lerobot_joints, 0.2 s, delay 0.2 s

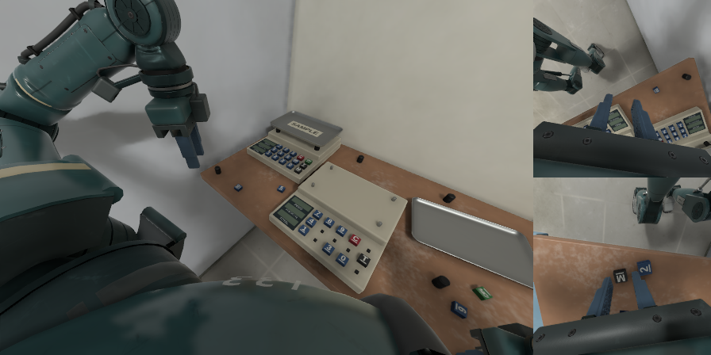R joints 83 75 -104 136 -106 78 -127, 294 -272 43, -1 -1 -100, -18 98 -1, 32. L joints 102 84 -66 134 119 -114 3, 259 319 280, -1 -1 -100, 80 60 -2, 32. Torso joints 384. Base. Camera 98 44 495, 60 39 -70, 55 -84 0
{"right_j1.pos": 83.3, "right_j2.pos": 74.5, "right_j3.pos": -104.0, "right_j4.pos": 136.3, "right_j5.pos": -106.1, "right_j6.pos": 78.1, "right_j7.pos": -126.9, "right_grip.pos": 29, "left_j1.pos": 102.0, "left_j2.pos": 84.5, "left_j3.pos": -66.0, "left_j4.pos": 134.1, "left_j5.pos": 118.6, "left_j6.pos": -113.8, "left_j7.pos": 3.3, "left_grip.pos": 29, "t1.pos": 383.7, "forward.pos": 0.0, "left.pos": 0.0, "turn_left.pos": 0.0}

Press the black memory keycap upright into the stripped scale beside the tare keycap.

{"right_j1.pos": 82.5, "right_j2.pos": 75.6, "right_j3.pos": -104.3, "right_j4.pos": 136.0, "right_j5.pos": -107.4, "right_j6.pos": 76.6, "right_j7.pos": -126.5, "right_grip.pos": 29, "left_j1.pos": 102.0, "left_j2.pos": 84.4, "left_j3.pos": -66.0, "left_j4.pos": 134.1, "left_j5.pos": 118.6, "left_j6.pos": -113.9, "left_j7.pos": 3.3, "left_grip.pos": 29, "t1.pos": 383.7, "forward.pos": 0.0, "left.pos": 0.0, "turn_left.pos": 0.0}
